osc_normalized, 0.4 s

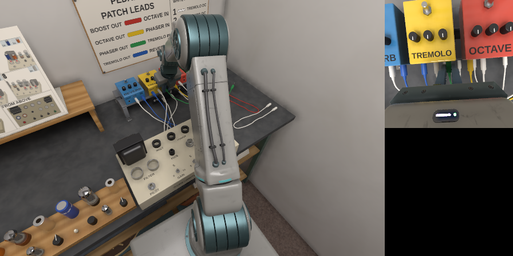R 681 -140 103, 38 3 -93, 6 -100 0, 12. Base. Head -30 50. Camera -9 111 665, 56 -32 -76, -50 -87 0

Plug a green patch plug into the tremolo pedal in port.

[0.006, 0.004, 0.000, 0.000, 0.000, 0.000, 0.50, 0.000, 0.000, 0.000, 0.000, 0.000]
